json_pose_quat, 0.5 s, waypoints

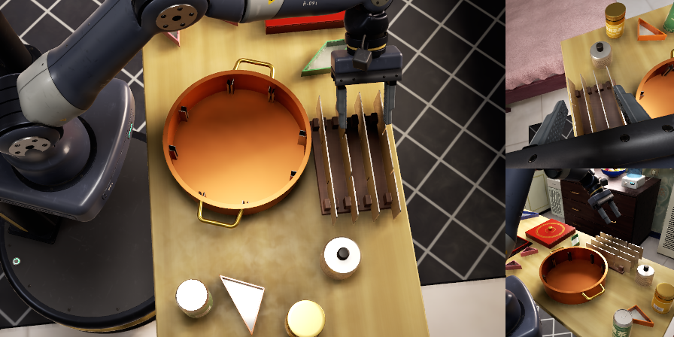R 611 159 993, 23 -65 -73, -94 -33 0, 67. Base. Camera 533 -312 2042, -8 30 -95, 97 24 0
{"arm": {"position": [0.611, 0.159, 0.993], "rotation": [0.214, 0.759, -0.536, 0.301], "gripper": 0.067}, "base": [0.000, 0.000, 0.000]}

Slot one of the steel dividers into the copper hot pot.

{"arm": {"position": [0.607, 0.136, 0.910], "rotation": [0.212, 0.762, -0.533, 0.301], "gripper": 0.022}}
